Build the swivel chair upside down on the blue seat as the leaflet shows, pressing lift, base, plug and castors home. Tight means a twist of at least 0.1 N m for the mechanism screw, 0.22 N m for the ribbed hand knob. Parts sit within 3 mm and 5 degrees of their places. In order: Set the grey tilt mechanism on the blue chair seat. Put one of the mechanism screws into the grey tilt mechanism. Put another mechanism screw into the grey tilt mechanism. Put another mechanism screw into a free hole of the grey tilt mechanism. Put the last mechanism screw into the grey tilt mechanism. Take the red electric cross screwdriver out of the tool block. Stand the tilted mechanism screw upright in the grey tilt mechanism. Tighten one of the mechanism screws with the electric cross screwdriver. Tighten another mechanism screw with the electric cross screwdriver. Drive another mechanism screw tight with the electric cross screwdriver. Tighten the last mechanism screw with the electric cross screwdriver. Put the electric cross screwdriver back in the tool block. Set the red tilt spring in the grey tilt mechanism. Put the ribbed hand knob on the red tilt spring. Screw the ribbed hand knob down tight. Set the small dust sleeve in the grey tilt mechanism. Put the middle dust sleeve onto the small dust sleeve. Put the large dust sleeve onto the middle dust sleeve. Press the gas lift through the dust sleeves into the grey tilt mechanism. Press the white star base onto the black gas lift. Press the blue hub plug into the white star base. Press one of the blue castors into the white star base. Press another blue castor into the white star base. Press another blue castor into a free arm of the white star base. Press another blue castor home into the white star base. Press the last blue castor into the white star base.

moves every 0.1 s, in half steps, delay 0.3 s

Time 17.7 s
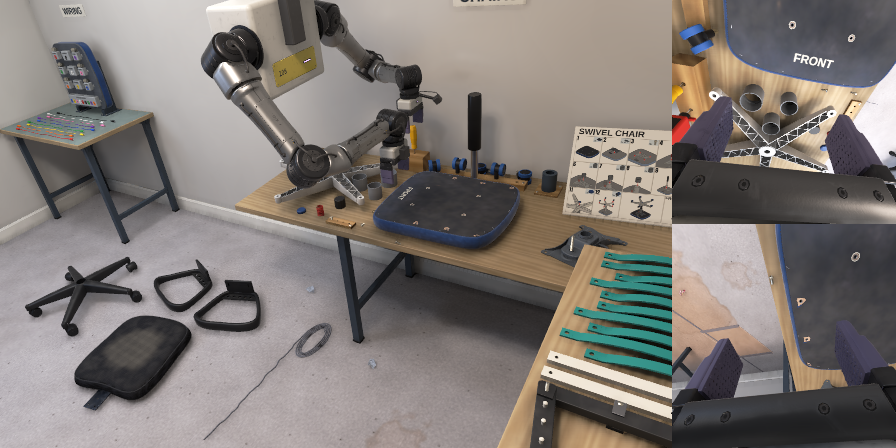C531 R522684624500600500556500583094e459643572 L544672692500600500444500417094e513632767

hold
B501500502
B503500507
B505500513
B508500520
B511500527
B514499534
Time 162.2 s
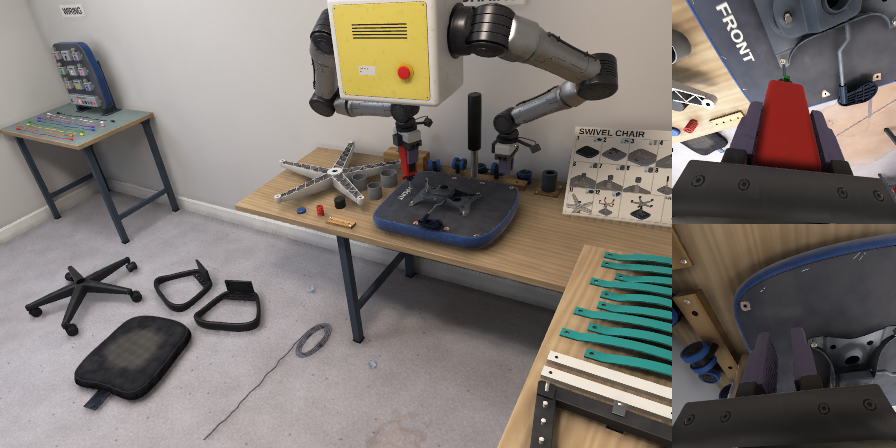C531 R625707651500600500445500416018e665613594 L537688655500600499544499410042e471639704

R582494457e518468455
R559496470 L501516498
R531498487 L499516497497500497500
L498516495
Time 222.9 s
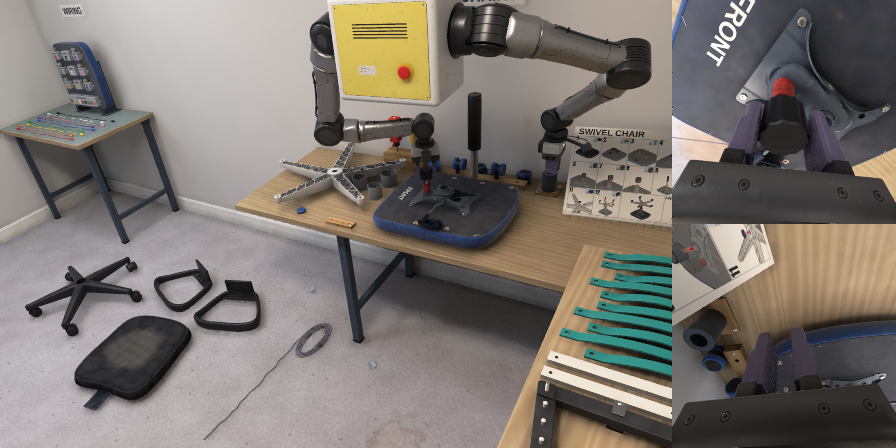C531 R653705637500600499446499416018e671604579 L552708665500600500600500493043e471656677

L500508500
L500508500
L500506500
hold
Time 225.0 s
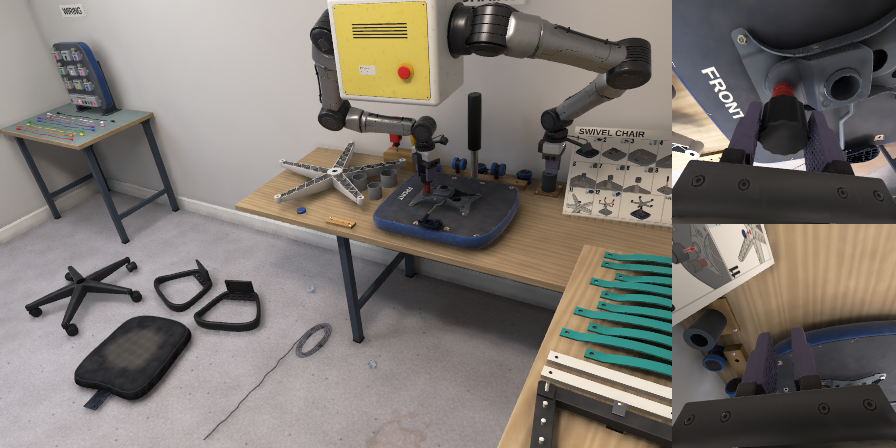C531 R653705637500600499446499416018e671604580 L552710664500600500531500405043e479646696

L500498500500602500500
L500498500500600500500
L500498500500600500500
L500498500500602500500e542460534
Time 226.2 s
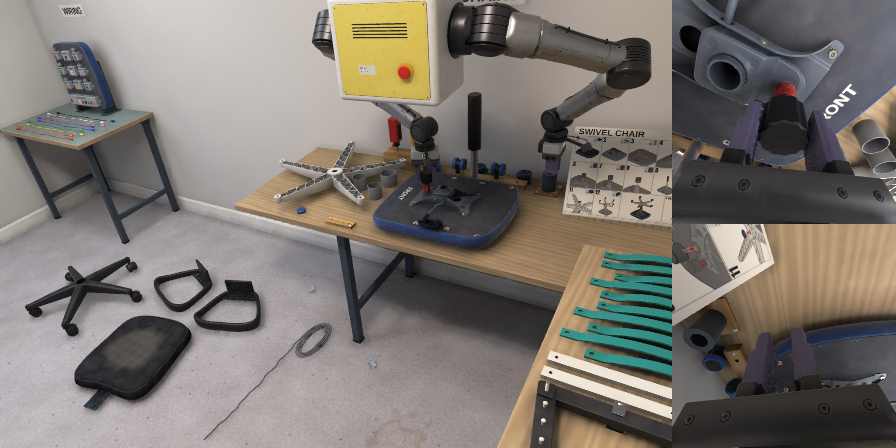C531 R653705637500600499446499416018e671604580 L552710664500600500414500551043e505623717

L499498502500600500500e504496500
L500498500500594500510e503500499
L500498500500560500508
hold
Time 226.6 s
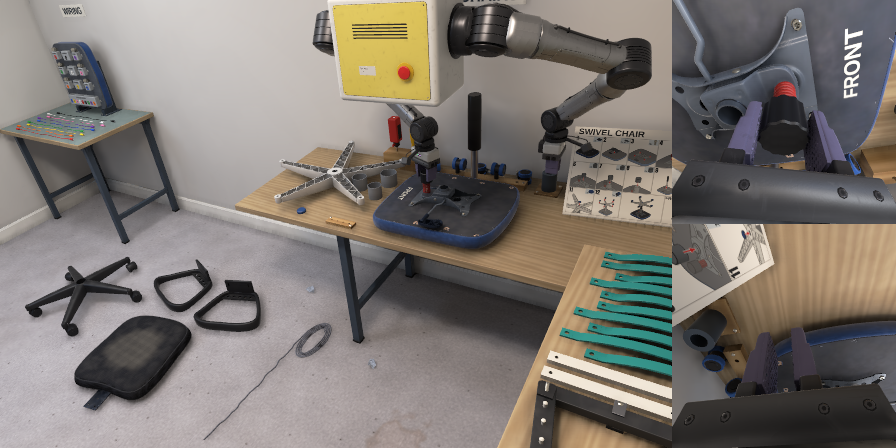C531 R653705637500600499446499416018e671604579 L552710664500600500465500594043e508620718

hold
hold
hold
L502500501500492500500
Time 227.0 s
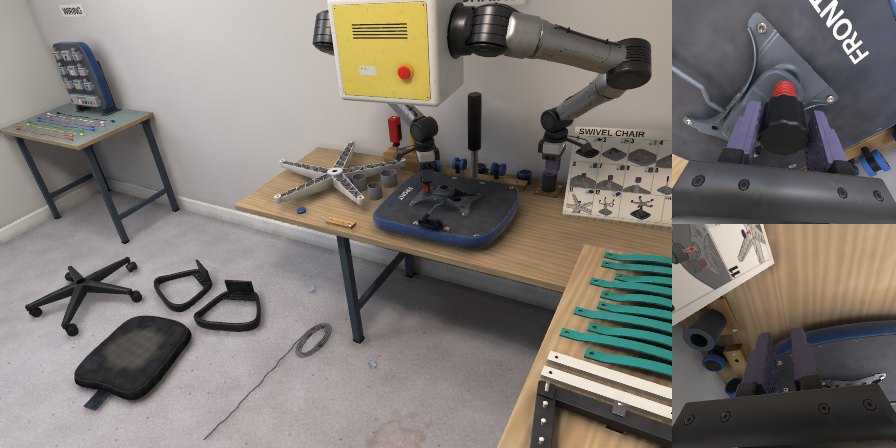C531 R653705637500600499446499416018e671604579 L552710664500600500500500600053e509619718

L502500501500454500500
L500500500500414500500
L496502499500396500500
L498502499500390500500
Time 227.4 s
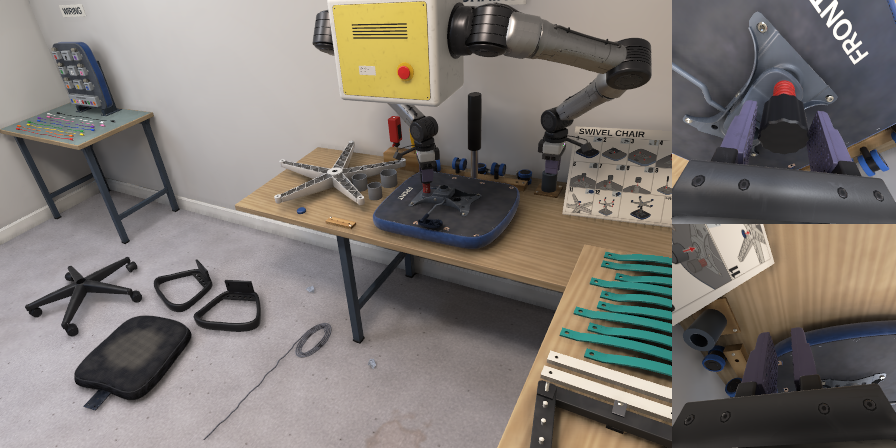C531 R653705637500600499446499416018e671604579 L552710665500600500485500599051e507621718

L500500500500390500500
L500500500500392500500
L500500500500392500500
L500500500500392500500
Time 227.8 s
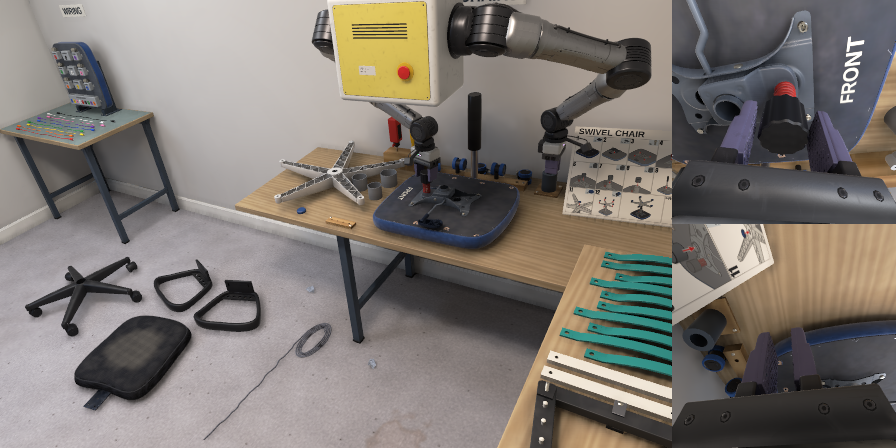C531 R653705637500600499446499416018e671604579 L552710665500600500418500557051e495631713

L500500500502392501500
L500502500502392501500
L500502500500392500500
L500500500500390500500
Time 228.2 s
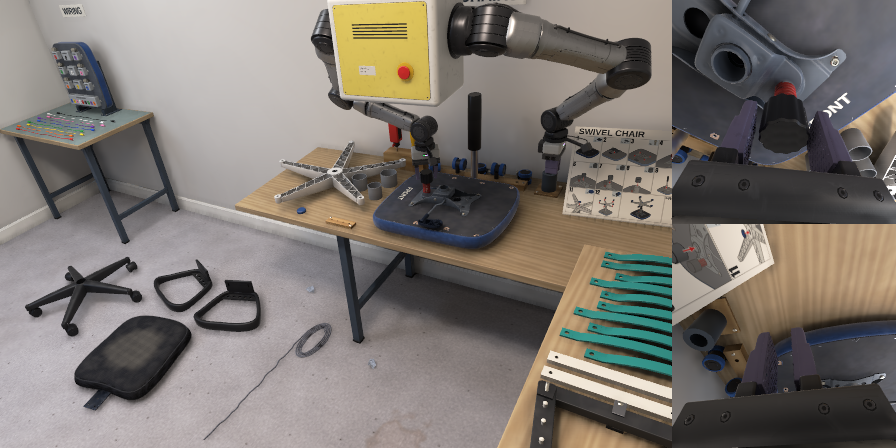C531 R653705637500600499446499416018e671604579 L552710665500600500401500488051e485639705

L500500500500392500500
L501500498500392500500
L501500498500392500500
L501500498502392501500
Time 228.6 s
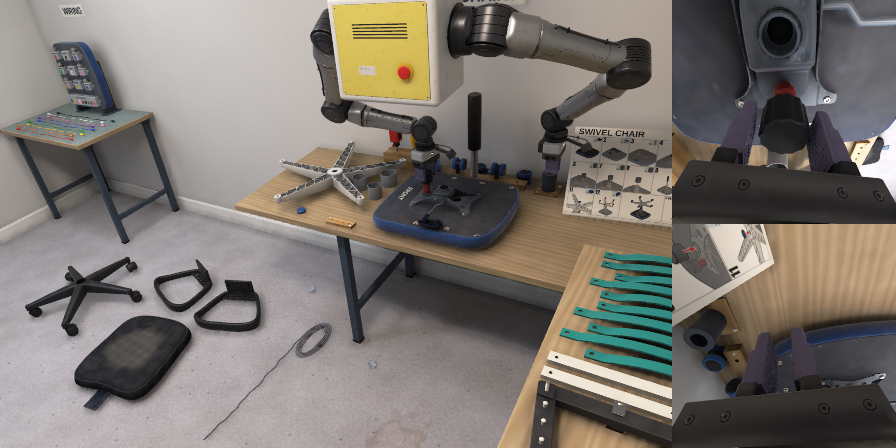C531 R653705637500600499446499416018e671604579 L552710665500600500451499413051e478647695

L500500500502392501500
L500500500500392500500
L502500501501392498500e487524436
L500500500502392501500
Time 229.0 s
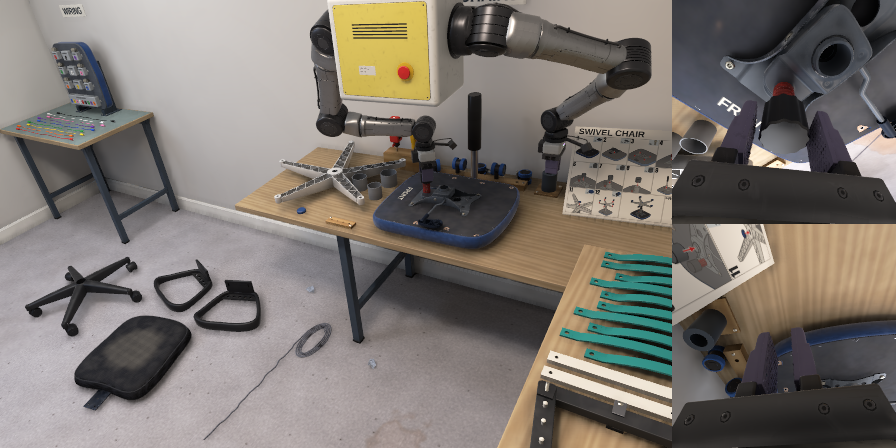C531 R653705637500600499446499416018e671604579 L552710665499600500531500405051e473654682

L500500500500392500500
L501500498500392500500
L501500498500392500500e503518422
L500500500502392501500
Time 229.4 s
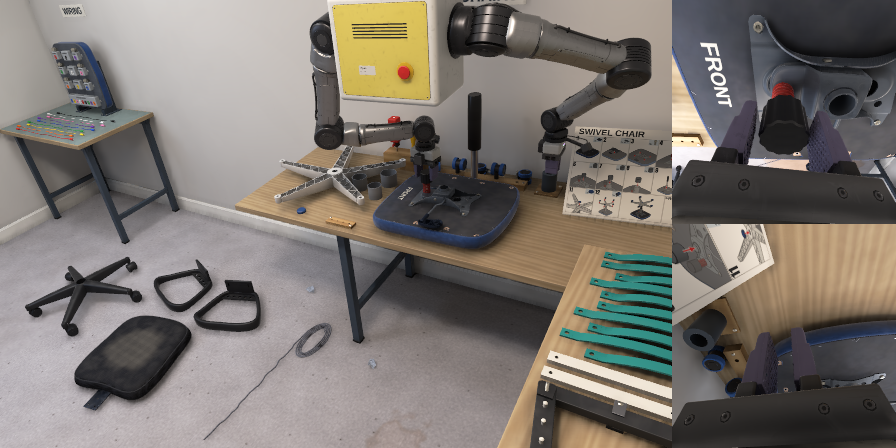C531 R653705637500600499446499416018e671604579 L552710665500600499591500459051e470660666

L502500501502392501500
L501500498500392500495e520508411
L500500500500392500500
L500500500502400501500
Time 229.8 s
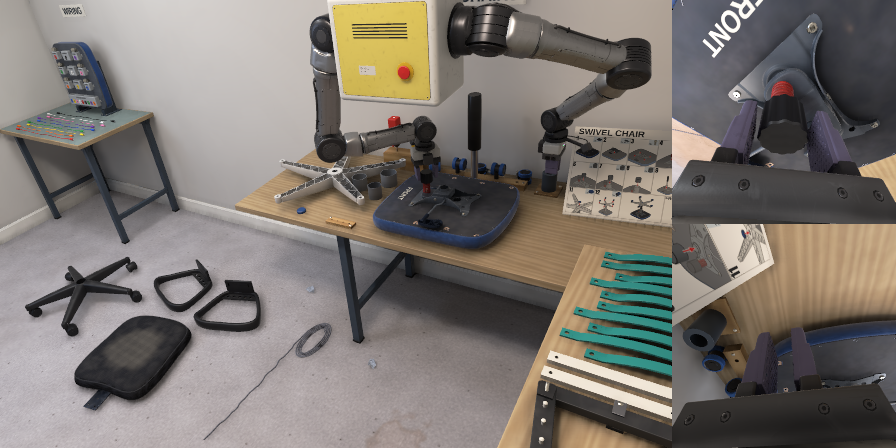C531 R653705637500600499446499416018e671604579 L552710665500600500595500530051e472663647

L500500500502438501500e520498450
L503500499502480501495
hold
L499500502501500498495
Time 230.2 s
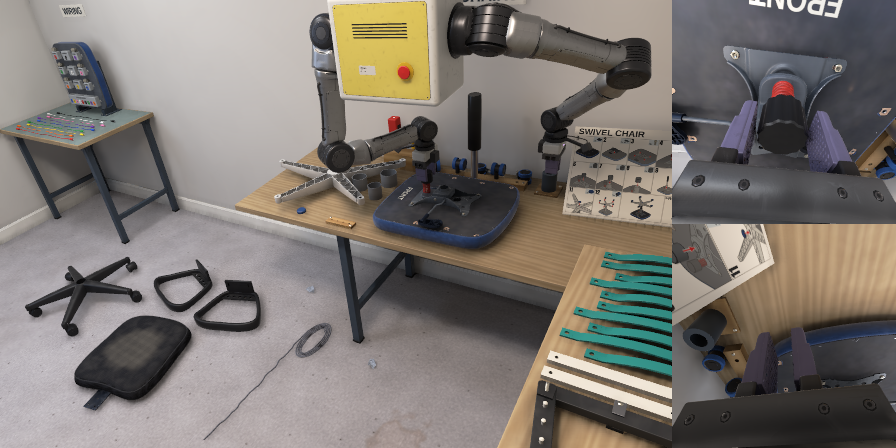C531 R653705637500600499446499416018e671604580 L552710664500600499546500589046e477663631

hold
L499500502500500500495
hold
hold
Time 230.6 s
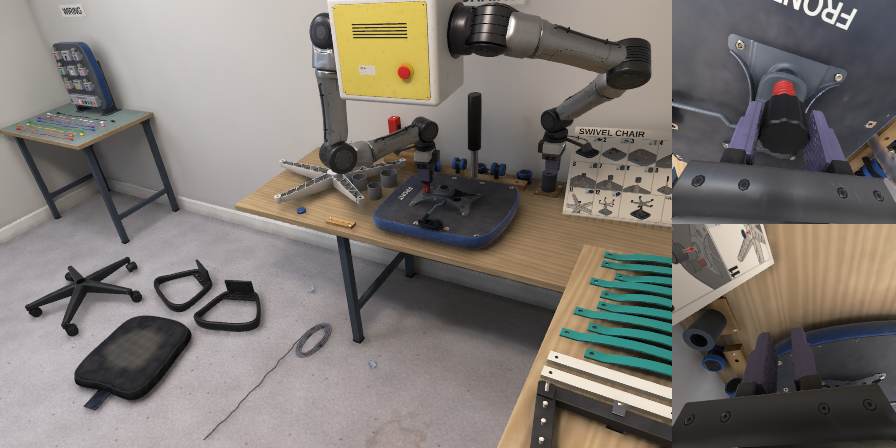C531 R653705637500600499446499416018e671604579 L552710664500600500544500590042e477663631

L501500503500546500500
L501500503500590500500e471502579
L501500503501604498500
L501500503501606498500
L501500503501606498500e481490591
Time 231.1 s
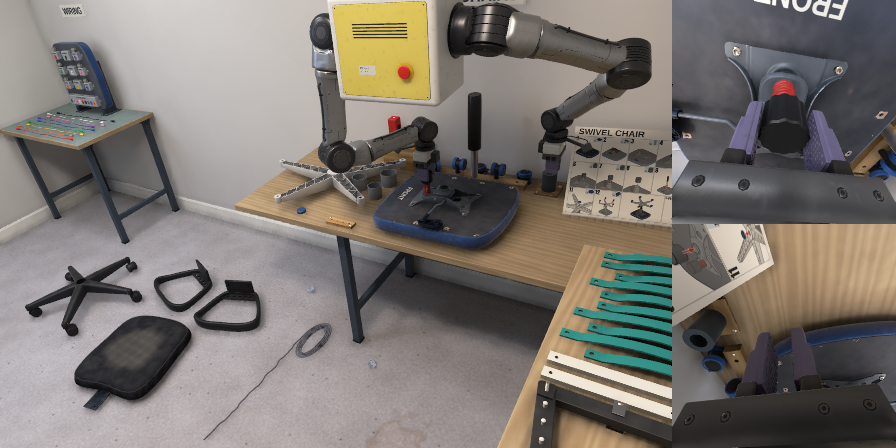C531 R652705637500600499446499416018e671604580 L552710664500600500571500570042e474664639

L501500503501608498500
L501500503501608498500
L501498503501606498500
L502498501501606498500
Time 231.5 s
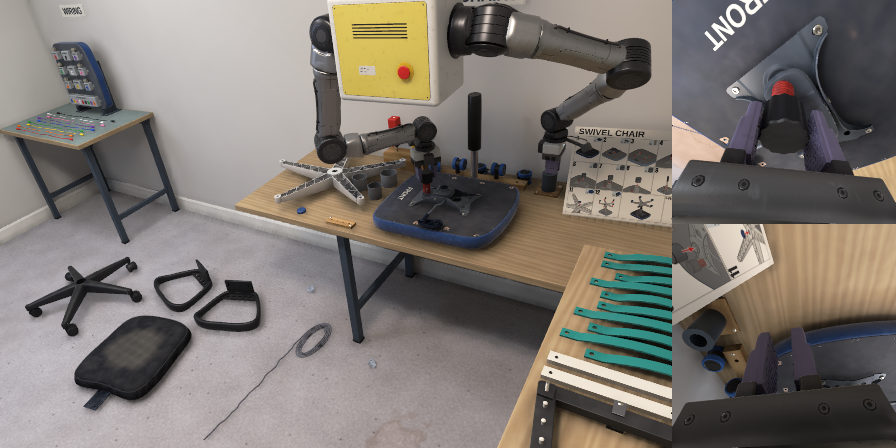C531 R653705637500600499446499416018e671604579 L552710664500600500600500498042e470662658

L502498501499606497500e507474578
L502498501499608497500
L502498501499606497500
L502498501498606499500
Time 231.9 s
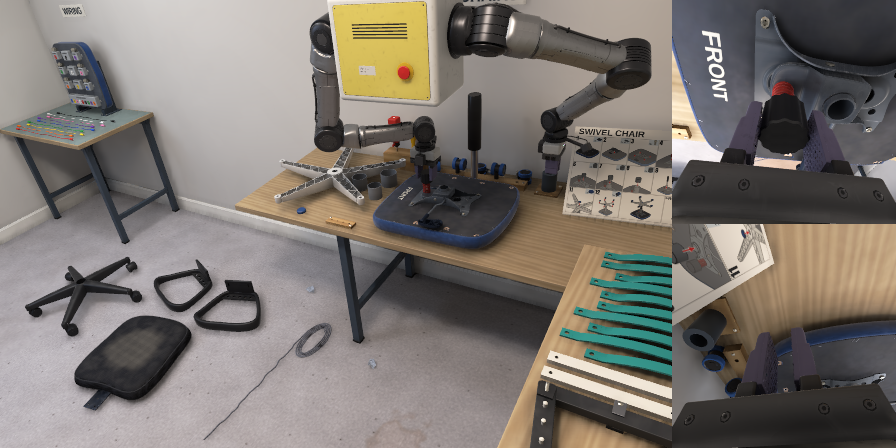C531 R652705637500600499446499416018e671604579 L552710664500600500568500426042e471657675

L502498501498608499500
L502498501498608499500
L502498501498606499500e526466558
L502498501498606499500
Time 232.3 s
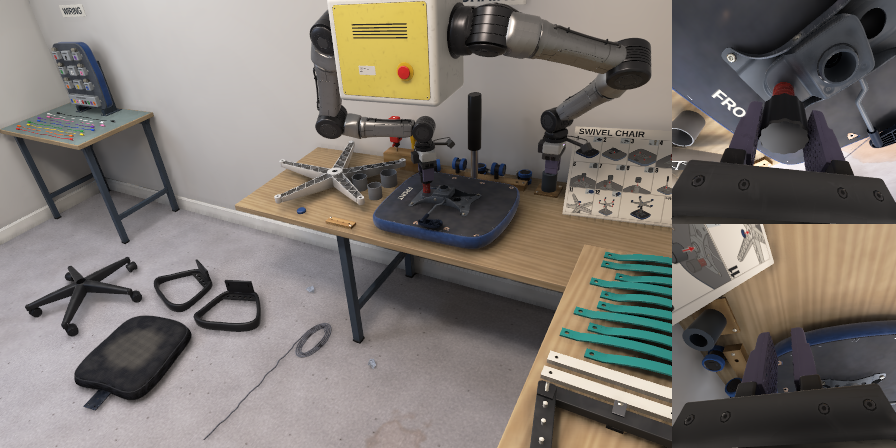C531 R653705637500600499446499416018e671604579 L552710664500600500484500401042e475651688

L502498501498606499500
L502498501500606500500
L500498500500606500500
L500498500500606500500
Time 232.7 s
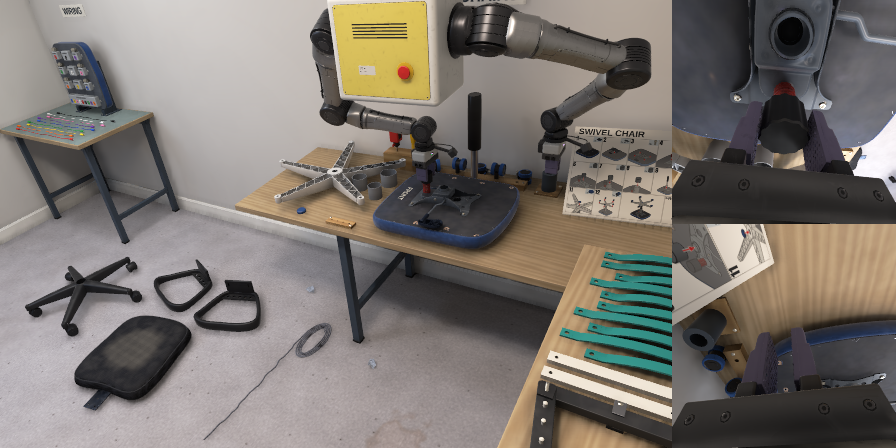C531 R653705637500600499446499416018e671604579 L552710665500600500418500443042e480644699

L500498500500606500500
L500498500500606500500
L500498500500604500500e548458536
L500498500500604500500
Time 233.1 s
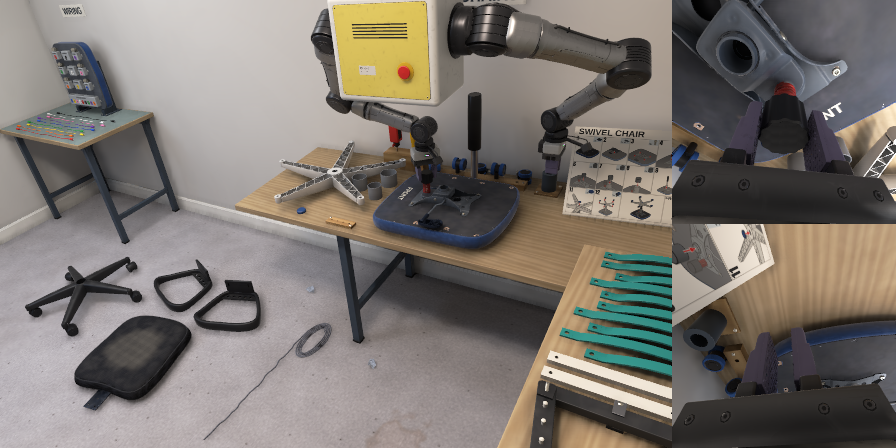C531 R653705637500600499446499416018e671604579 L552710665500600500401500510042e488637708

L500498500500598500510
L500498500500562500500
hold
hold
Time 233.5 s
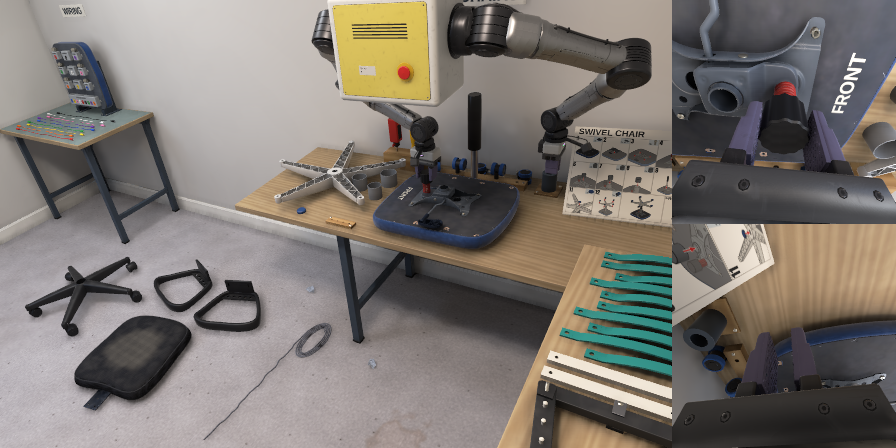C531 R653705637500600499446499416018e671604579 L552710665500600500441500581042e498628715

hold
hold
L500500500500492500500
L500500500500454500500
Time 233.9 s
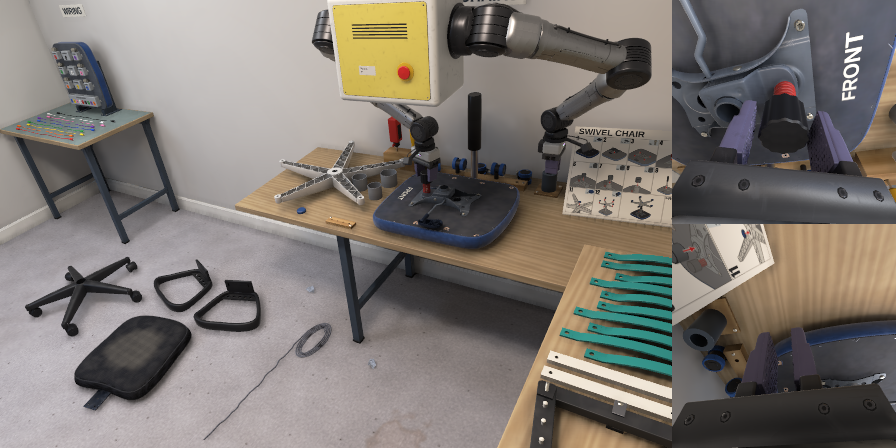C531 R653705637500600499446499416018e671604579 L552710665500600500444500583052e500627715

L500500500500414500500
L499500497500394500500
L498500499500392500500
L500502500500392500500
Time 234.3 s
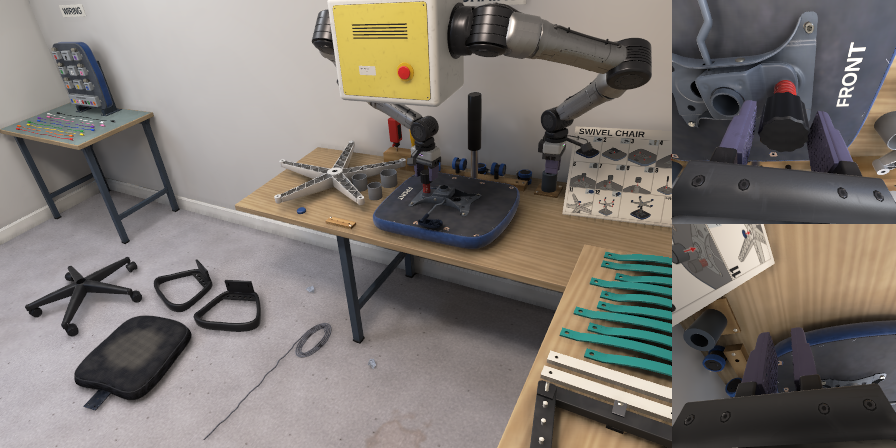C531 R653705637500600499446499416018e671604579 L552710665500600500419500559052e495631713

L500502500500392500500
L500500500500390500500
L500500500500390500500
L500500500500392500500
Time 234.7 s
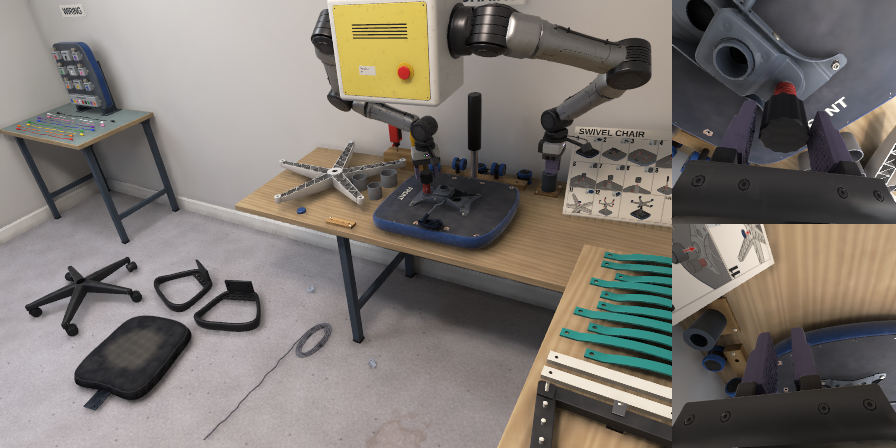C531 R653705637500600499446499416018e671604579 L552710665500600499405500470052e485640705

L500500500502392501500
L501500498500392500500e476528452
L501500498500392500500
L500500500500392500500
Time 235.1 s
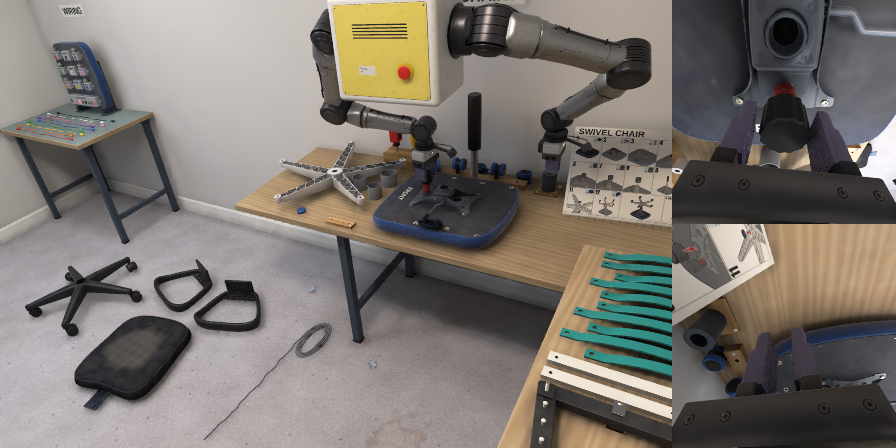C531 R653705637500600499446499416018e671604579 L552710665500600500458500409052e478647695

L500502500500392500500
L501500498500392500500
L502500501500392500500
L502500501500392500500e492526434
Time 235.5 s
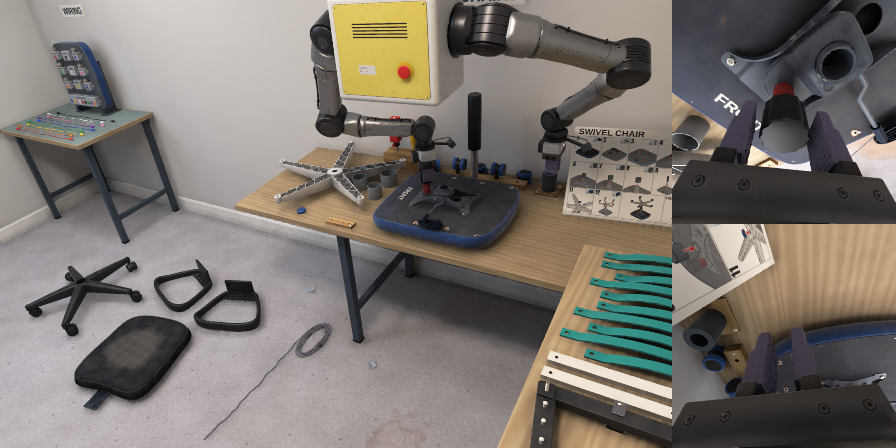C531 R653705637500600499446499416018e671604580 L552710665501600499529499404052e472654683

L500500500499392502500
L500500500502392501500
L501500498502390501500
L501500498500392500500e507514419
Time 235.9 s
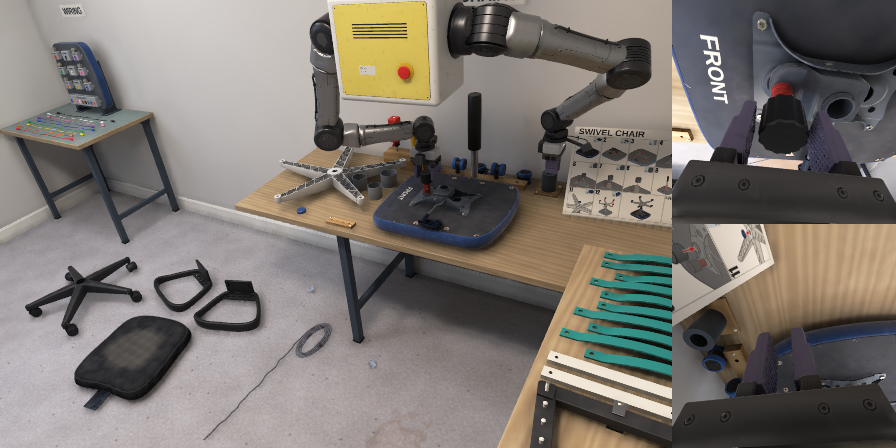C531 R653705637500600499446499416018e671604579 L552710665500600499590499457052e470660667

L500500500500392500500
L499500502500392500500
L501500498500392500500e525506411
L503500499502392501500
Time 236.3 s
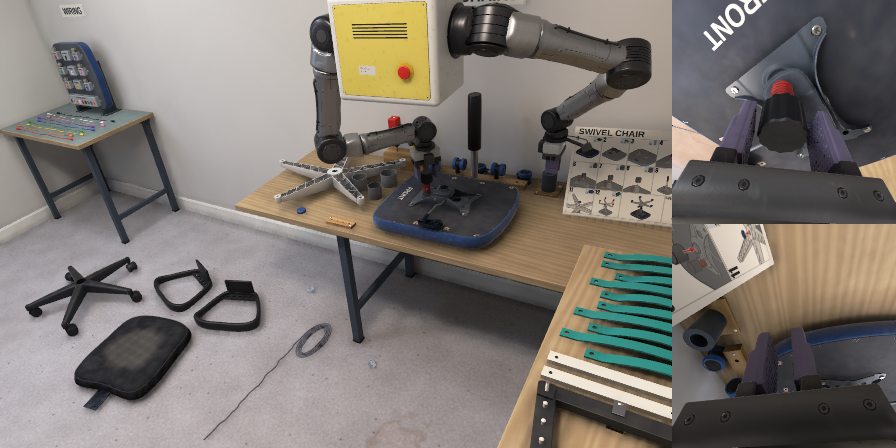C531 R653705637500600499446499416018e671604579 L552710665500600499588500548052e472663648

L502500501502392501495
L500500500500394500500e544490416
L501500498500400500500
L500500500502438501500
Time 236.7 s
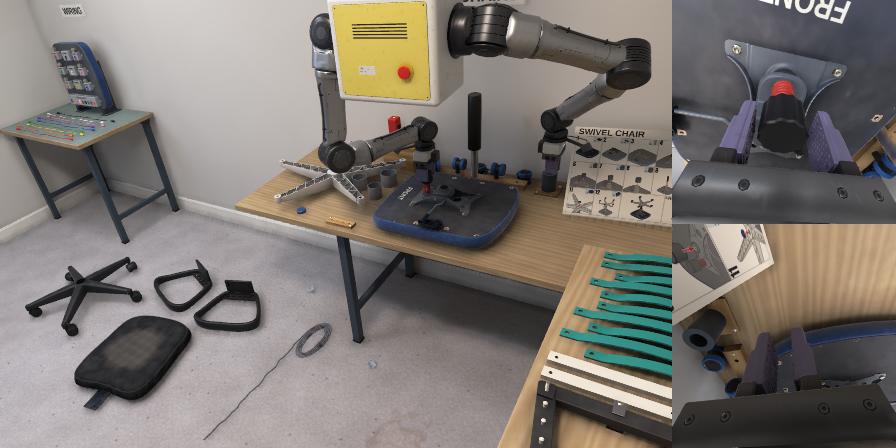C531 R653705637500600499446499416018e671604579 L552710665500600500524500597052e479663628

hold
L501498503500498500495
hold
L502500501500500500495
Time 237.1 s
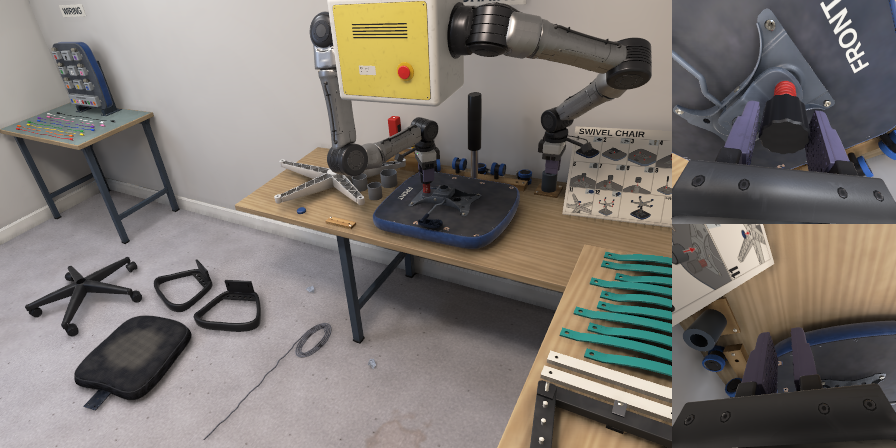C531 R653705637500600499446499416018e671604579 L552710664500600500486500599043e485661617

hold
hold
L502500501500546500500e473510541
L502500501500590500500
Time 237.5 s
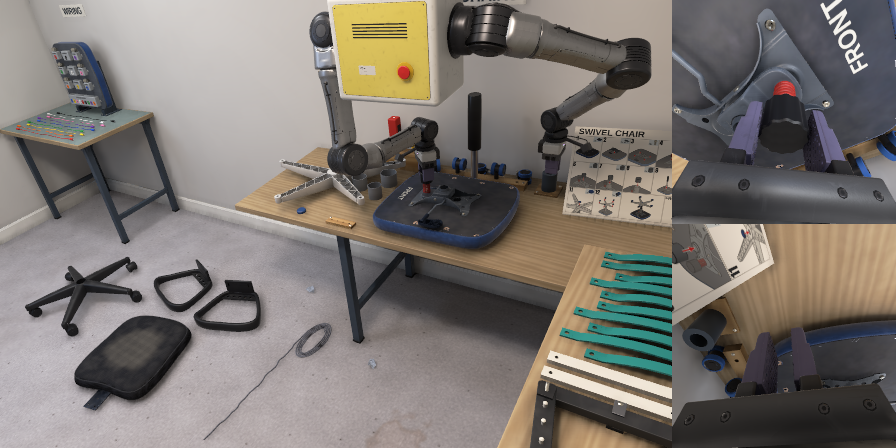C531 R653705637500600499446499416018e671604580 L552710664500600500486500599042e485661617

L502500501500604500500e452512587
L502500501501606498500
L502498501501608498500
L502498501500608500500e472498592
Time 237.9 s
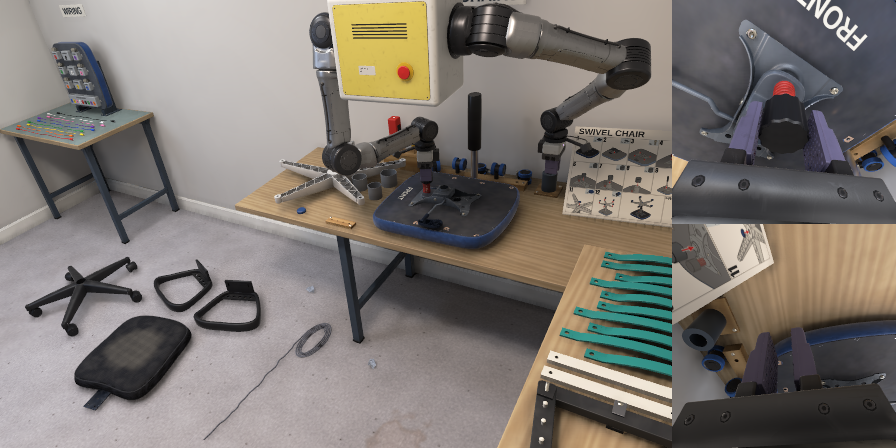C531 R652705637500600499446499416018e671604579 L552710664500600500546500589042e478663630

L502498501500608500500
L502498501501608498500
L502498501501606498500e489486588
L502498501501606498500
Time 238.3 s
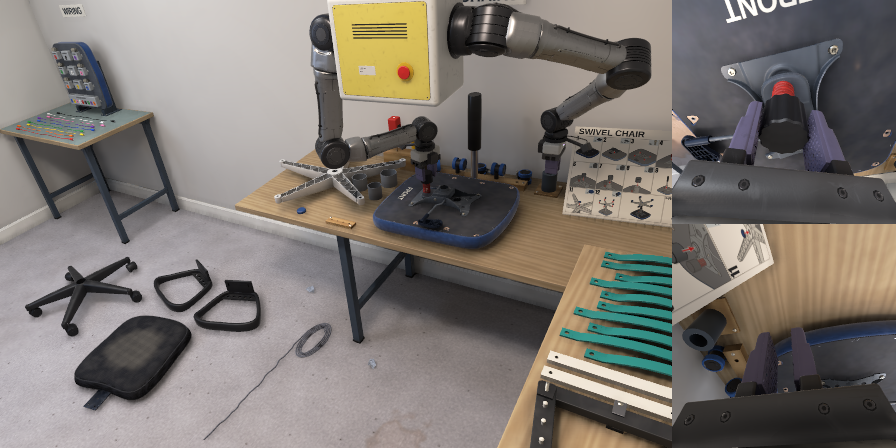C531 R652705637500600499446499416018e671604579 L552710664500600500593500537042e472663649

L502498501501606498500
L502498501501606498500
L502498501501606498500e507474578
L502498501499606497500
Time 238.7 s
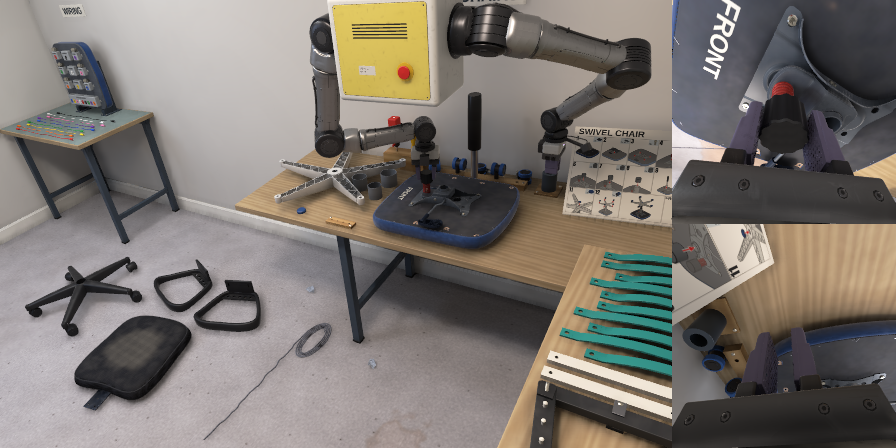C531 R653705637500600499446499416018e671604579 L552710664500600500587500450042e470660667

L502498501498606499500
L500498500498606499500
L500498500498608499500
L500498500498606499500
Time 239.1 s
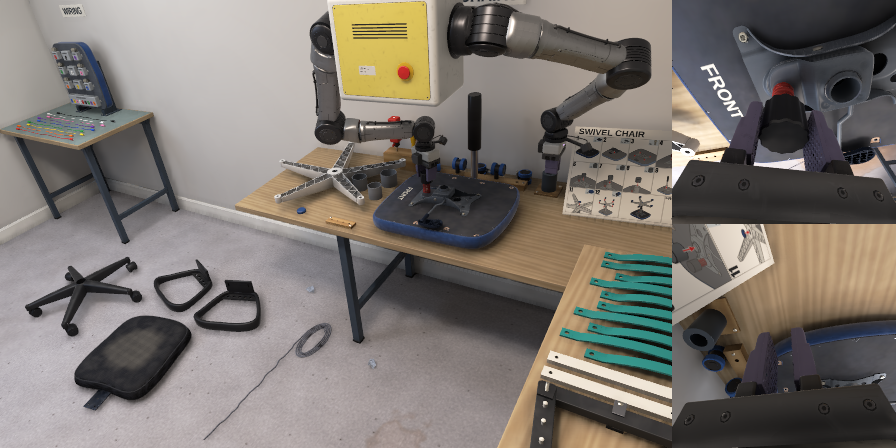C531 R653705637500600499446499416018e671604579 L552710664500600500534500406042e473654682

L500498500498606499500
L500498500498606499500e528464554
L500498500498606499500
L500498500498606499500
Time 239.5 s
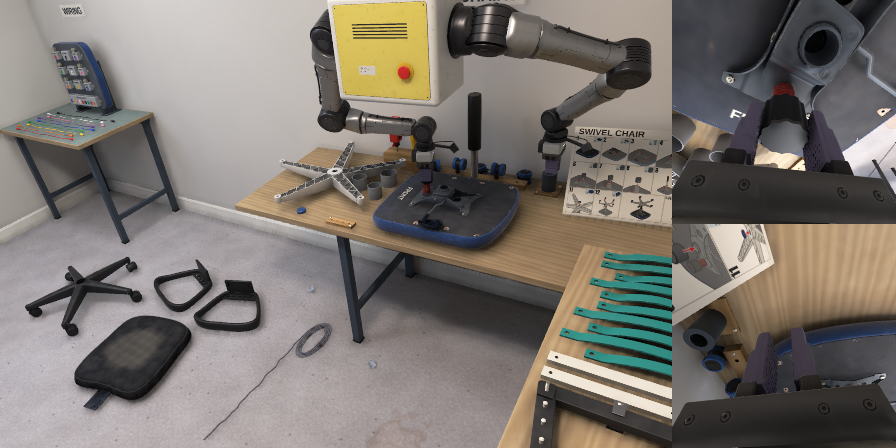C531 R653705637500600499446499416018e671604579 L552710664500600500456500410042e477648694

L500498500498606499500
L500498500500604500500
L500498500500604500500
L500498500500606500500
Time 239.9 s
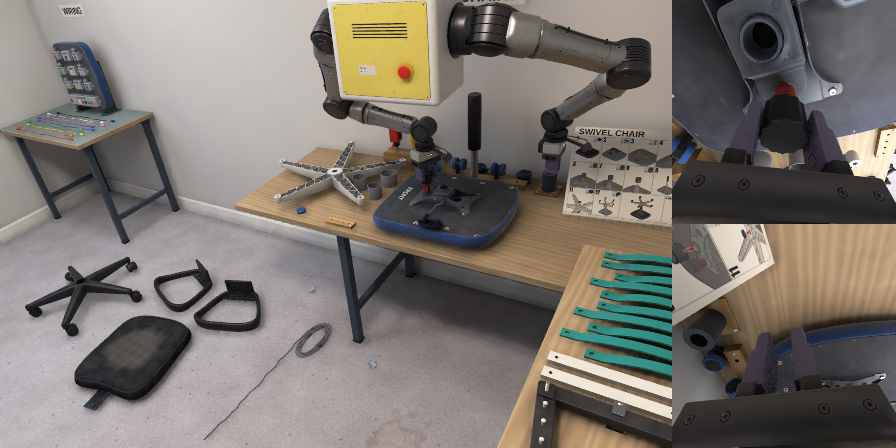C531 R653705637500600499446499416018e671604580 L552710664500600500405500470042e484640704

L500498500500606500500
L500498500500598500510
L500498500500560500500
hold
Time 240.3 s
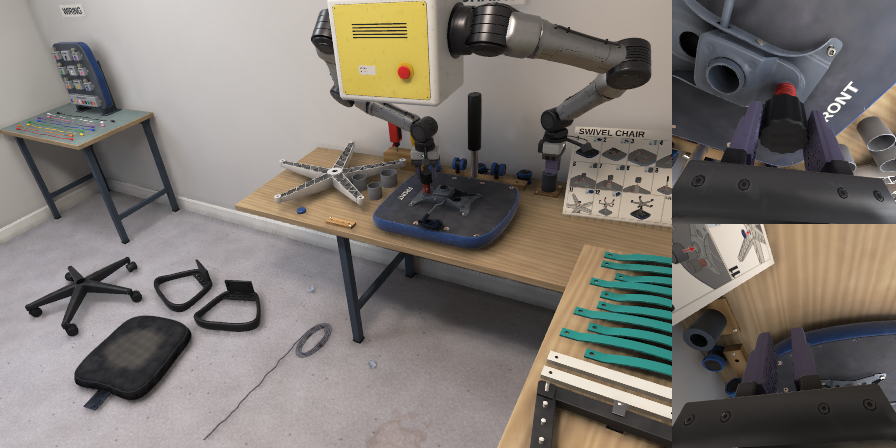C531 R653705637500600499446499416018e671604580 L552710664500600500412500548042e493632712

hold
hold
hold
L500500500500492500500
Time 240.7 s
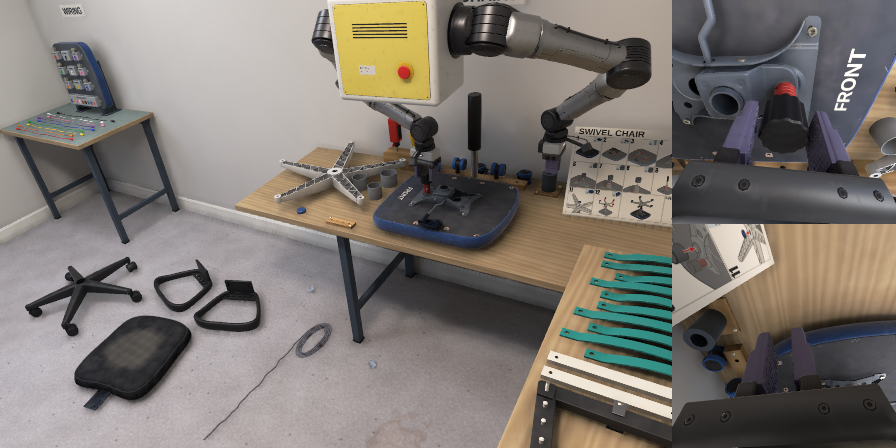C531 R653705637500600499446499416018e671604580 L552710664500600500428500569052e496630714

L500500500500454500500
L500500500500414500500e470528479
L498500499500396500500
L500500500500390500500
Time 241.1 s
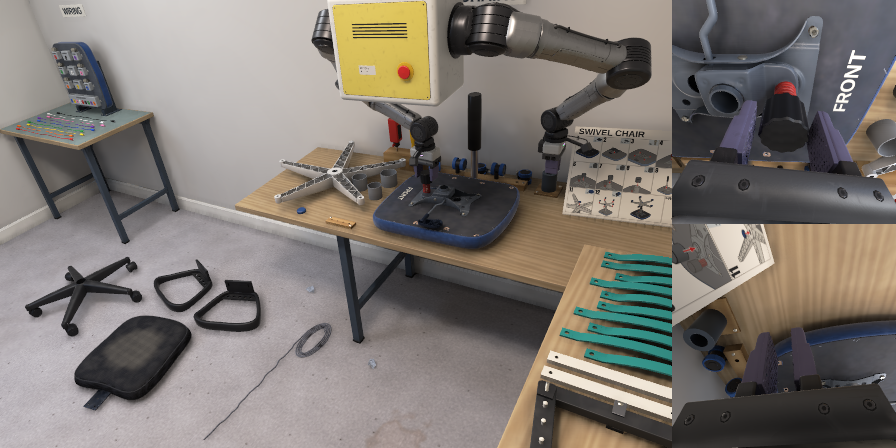C531 R653705637500600499446499416018e671604580 L552710664500600500413500550052e494631712

L500500500500390500500
L500502500501392503500
L500500500502392501500
L500500500500392500500
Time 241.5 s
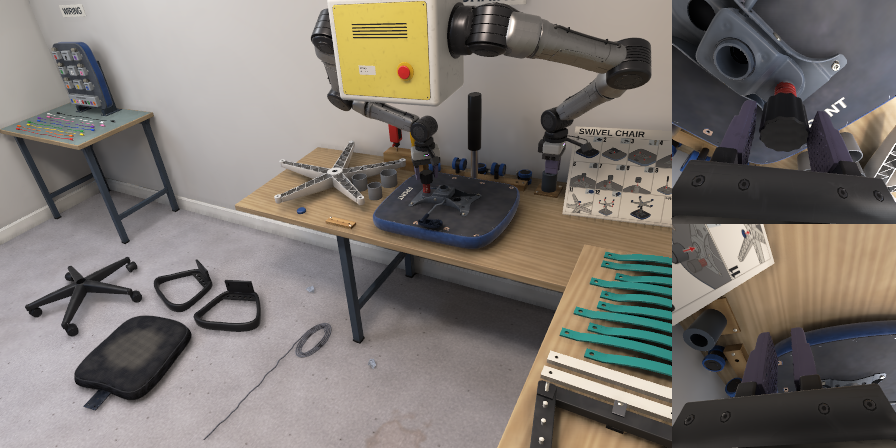C531 R653705637500600499446499416018e671604579 L552710665500600499402500479052e485639705

L500500500500392500500
L500500500500392500500
L501500498500392500500
L501500498500392500500e480530447
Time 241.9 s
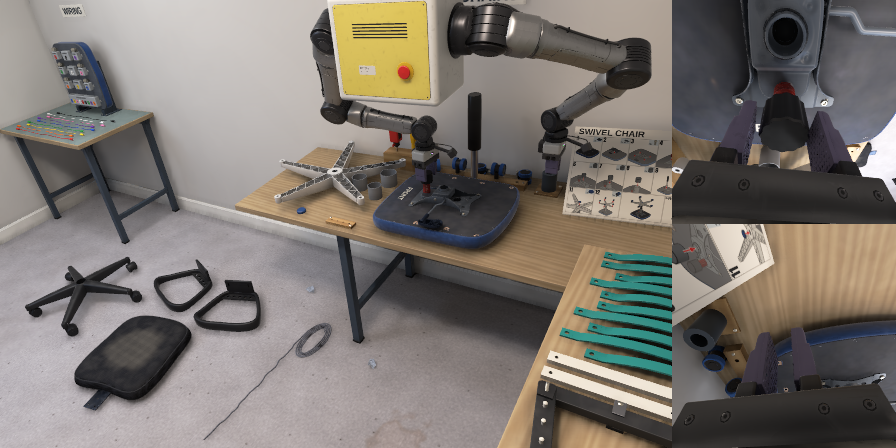C531 R653705637500600499446499416018e671604579 L552710665500600499458499409052e478647695

L500500500502392501500
L502500501502392501500
L500502500500390500500
L500502500500392500500
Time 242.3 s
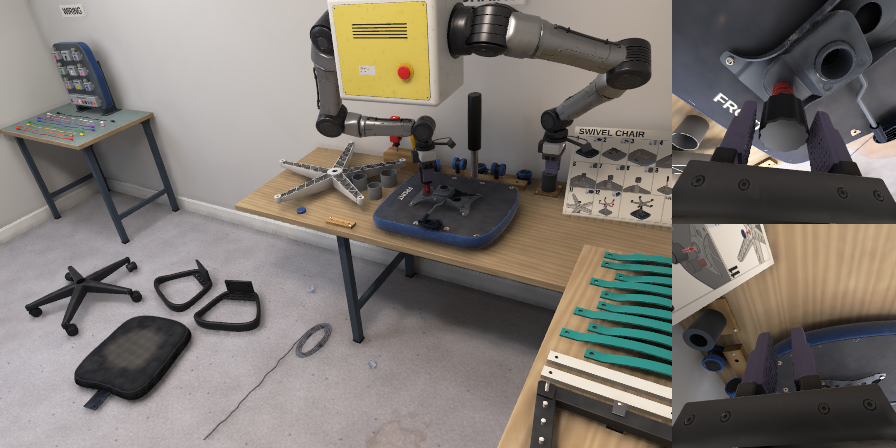C531 R653705637500600499446499416018e671604579 L552710665500600499529499404052e473654683

L500500500502392501500e493522431
L500500500502392501500
L503500499500392500500
L501500498500392500500
